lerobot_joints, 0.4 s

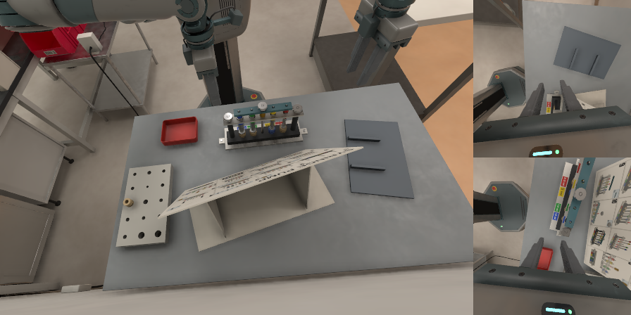R joints 123 31 -104 108 -62 86 -9, 529 -123 197, -1 0 -100, 99 -16 -1, 44. L joints 109 40 -89 89 105 -103 -42, 634 257 210, -1 0 -100, 100 -4 -1, 42. Torso joints 574. Camera 992 -161 659, -47 6 -88, 32 94 -10
{"right_j1.pos": 122.6, "right_j2.pos": 31.3, "right_j3.pos": -103.8, "right_j4.pos": 108.2, "right_j5.pos": -62.4, "right_j6.pos": 85.8, "right_j7.pos": -8.5, "right_grip.pos": 35, "left_j1.pos": 109.3, "left_j2.pos": 39.9, "left_j3.pos": -89.1, "left_j4.pos": 88.7, "left_j5.pos": 105.1, "left_j6.pos": -103.4, "left_j7.pos": -41.7, "left_grip.pos": 33, "t1.pos": 573.7}

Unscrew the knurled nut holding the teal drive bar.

{"right_j1.pos": 126.7, "right_j2.pos": 23.9, "right_j3.pos": -111.3, "right_j4.pos": 102.0, "right_j5.pos": -57.9, "right_j6.pos": 79.7, "right_j7.pos": 37.6, "right_grip.pos": 35, "left_j1.pos": 109.0, "left_j2.pos": 39.4, "left_j3.pos": -89.0, "left_j4.pos": 86.1, "left_j5.pos": 104.0, "left_j6.pos": -103.5, "left_j7.pos": -55.7, "left_grip.pos": 33, "t1.pos": 574.5}
